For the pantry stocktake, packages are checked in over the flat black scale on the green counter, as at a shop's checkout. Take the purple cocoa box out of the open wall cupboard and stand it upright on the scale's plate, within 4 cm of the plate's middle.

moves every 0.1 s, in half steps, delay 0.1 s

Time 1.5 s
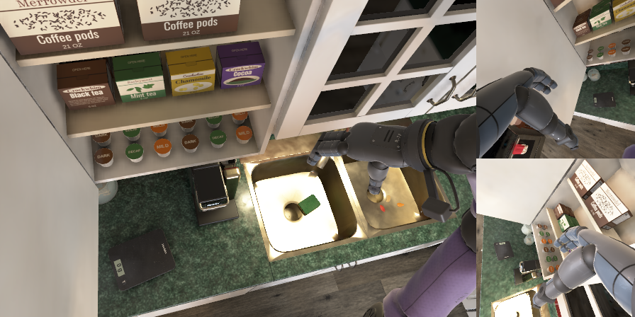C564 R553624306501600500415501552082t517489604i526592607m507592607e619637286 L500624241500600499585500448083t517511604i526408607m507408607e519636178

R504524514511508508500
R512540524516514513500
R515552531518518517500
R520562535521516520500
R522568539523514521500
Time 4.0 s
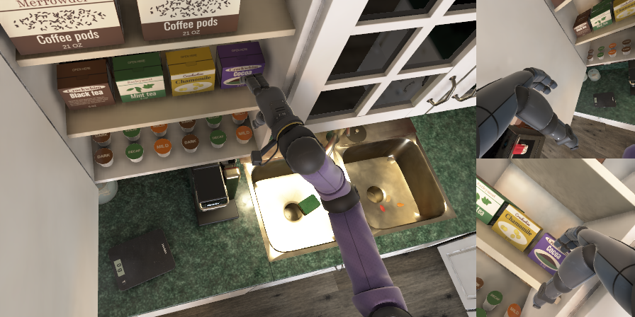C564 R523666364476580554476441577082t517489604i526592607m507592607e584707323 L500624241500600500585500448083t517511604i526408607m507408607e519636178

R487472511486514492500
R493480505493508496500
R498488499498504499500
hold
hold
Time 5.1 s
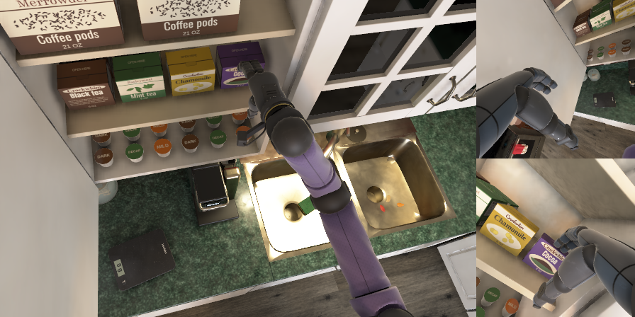C564 R520661366485586549481449584082t517489604i526592607m507592607e574697321 L500624241500600499585500448083t517511604i526408607m507408607e519636178

hold
R498496512498500499500
R492496532496502498500
R488498548496502498500
R486498556496502500500
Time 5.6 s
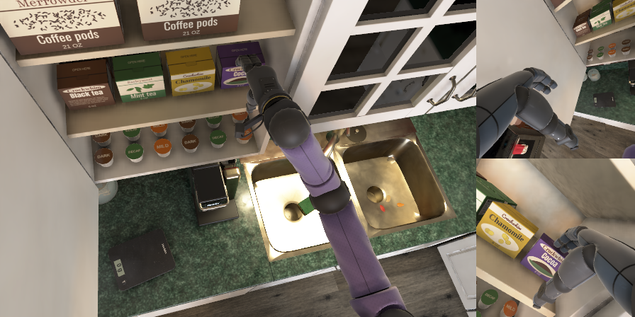C564 R519661371486587547481451585082t517489604i526592607m507592607e573696320 L500624241500600500585500448083t517511604i526408607m507408607e519636178

R485498558496502500500
R488496557496502500500
R489496551
R491496543500500500500
R494498533500500500500
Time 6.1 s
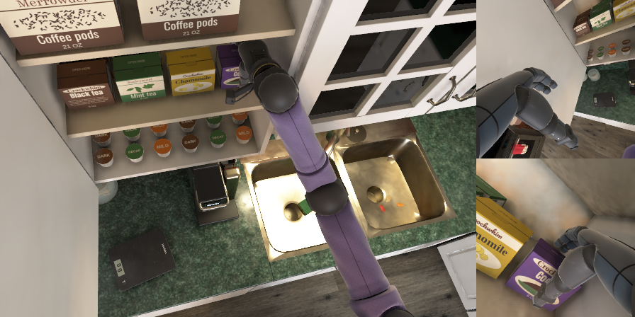C564 R515662387487589544482455587082t517489604i526592607m507592607e568688317 L500624241500600499585500448083t517511604i526408607m507408607e519636178

R497498523
R498498508
R501498498500500500500
R502498496
hold
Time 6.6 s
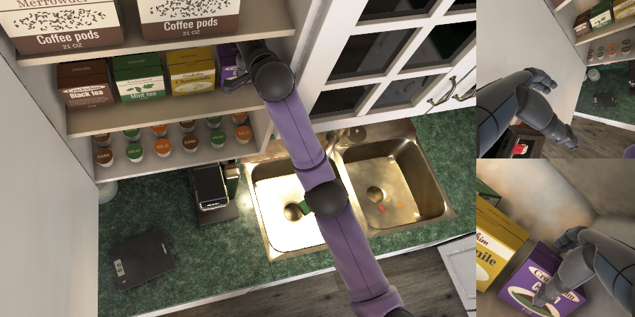C564 R514662392488589543482455588082t517488604i526592607m507592607e566683315 L500624241500600500585500448083t517511604i526408607m507408607e519636178

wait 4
R504496493
hold
hold
hold
R499504497498500499500
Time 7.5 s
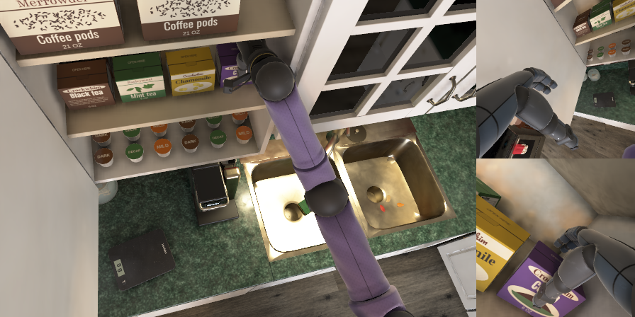C564 R514662392488589543482455588082t517489604i526592607m507592607e566683315 L500624241500600499585500448083t517511604i526408607m507408607e519636178

R496510498496500500500
R495514497496500500500
R497516496494500499500
R500518496494498499500
R502514496496498500500
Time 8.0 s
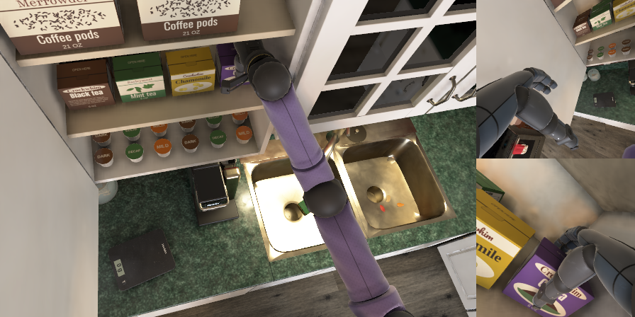C564 R513665392488591540481459589082t517488604i526592607m507592607e566684315 L500624241500600500585500448083t517511604i526408607m507408607e519636178

R502508496
hold
hold
Rt500505502i500495500m500495500
hold
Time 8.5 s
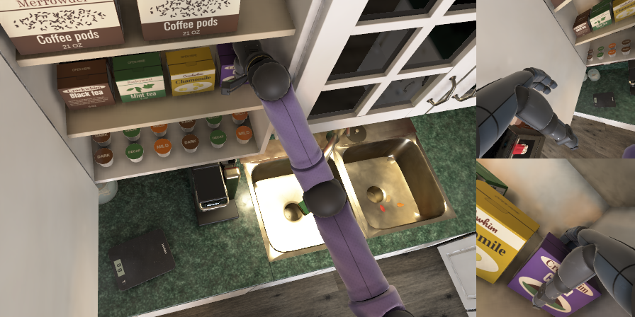C564 R513668392488592537481461590082t517489604i526592607m507592607e566685316 L500624241500600499585500448083t517511604i526408607m507408607e519636178

Ri500495500m500495500
Rt500498499i500495500m500495500
Rt500497499i500495500m500495500
Ri500495500m500495500
Ri500495500m500495500
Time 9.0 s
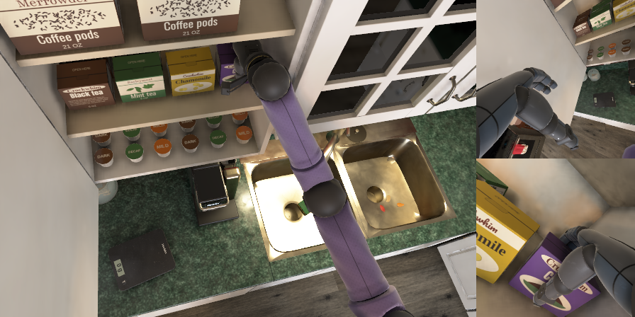C564 R513668393488592537481461590077t517489604i526583607m507583607e566685316 L500624241500600499585500448083t517511604i526408607m507408607e519636178

Ri500501500m500495500
Ri500502500m500495500
Ri500502500m500495500
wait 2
Ri500503500m500495500
hold
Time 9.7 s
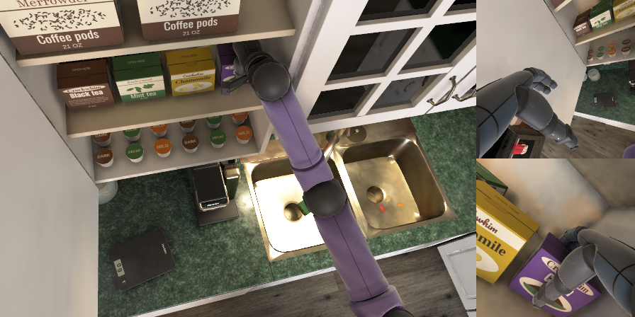C564 R513668392488592537481461590075t517489604i526580607m507580607e566685316 L500624241500600499585500448083t517511604i526408607m507408607e519636178

Rt500504501i500499500m500500499
Rt500514503i500494500m500497500
Rt500506501i500495500m500495500
Rt500507502i500496500m500498500
Rt500515503i500491500m500496500
Rt500524503i500486499m500493500
Rt501524502i500485498
